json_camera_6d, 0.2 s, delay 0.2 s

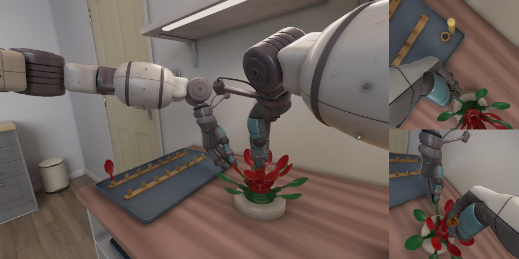R 167 71 483, 7 97 23, 30 -24 92, 17, tips 21 38 153, 34 77 155, 8 75 154. L 113 102 599, 47 68 -56, 16 -69 -71, 0, tips 21 -50 152, 33 -63 154, 8 -63 154. Base. Camera 323, -7 -97 -23
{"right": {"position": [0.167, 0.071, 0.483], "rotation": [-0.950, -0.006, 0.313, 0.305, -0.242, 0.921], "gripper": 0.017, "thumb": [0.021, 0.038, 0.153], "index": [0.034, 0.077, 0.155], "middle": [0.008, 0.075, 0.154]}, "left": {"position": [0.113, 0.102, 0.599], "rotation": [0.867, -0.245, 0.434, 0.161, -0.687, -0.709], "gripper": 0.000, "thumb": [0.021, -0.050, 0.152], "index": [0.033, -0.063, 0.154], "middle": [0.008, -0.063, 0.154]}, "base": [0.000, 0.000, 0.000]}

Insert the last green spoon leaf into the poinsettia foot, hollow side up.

{"right": {"position": [0.167, 0.076, 0.483], "rotation": [-0.950, -0.005, 0.313, 0.305, -0.235, 0.923], "gripper": 0.003, "thumb": [0.023, 0.051, 0.150], "index": [0.033, 0.070, 0.152], "middle": [0.008, 0.071, 0.152]}, "left": {"position": [0.124, 0.116, 0.584], "rotation": [0.863, -0.246, 0.441, 0.165, -0.687, -0.707], "gripper": 0.000, "thumb": [0.022, -0.071, 0.144], "index": [0.031, -0.051, 0.148], "middle": [0.007, -0.053, 0.148]}, "base": [0.000, 0.000, 0.000]}
